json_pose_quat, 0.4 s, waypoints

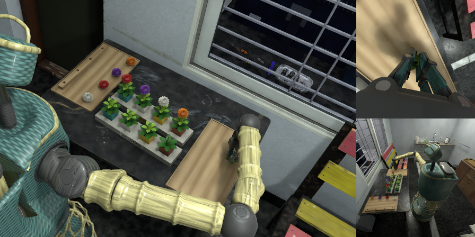R 641 -607 55, 0 0 -100, -75 -67 0, 13. Base. Camera -382 -664 1428, 60 20 -77, 48 -86 15
{"arm": {"position": [0.641, -0.607, 0.055], "rotation": [0.000, -0.913, 0.408, 0.000], "gripper": 0.013}, "base": [0.000, 0.000, 0.000]}

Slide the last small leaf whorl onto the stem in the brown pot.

{"arm": {"position": [0.592, -0.508, 0.143], "rotation": [-0.001, -0.904, 0.427, -0.001], "gripper": 0.006}}
